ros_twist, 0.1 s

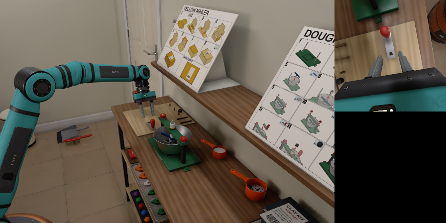R 794 363 60, 5 -42 -91, -99 -12 0, 43. Base. Camera 557 -900 722, 23 86 -45, 96 -27 -2

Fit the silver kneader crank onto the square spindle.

twist: {linear: {x: -0.006, y: -0.003, z: -0.058}, angular: {x: 0.00, y: 0.00, z: 0.00}}
gripper: {position: 0.043}
cmd_vel: {linear: {x: 0.000, y: 0.000}, angular: {z: 0.00}}
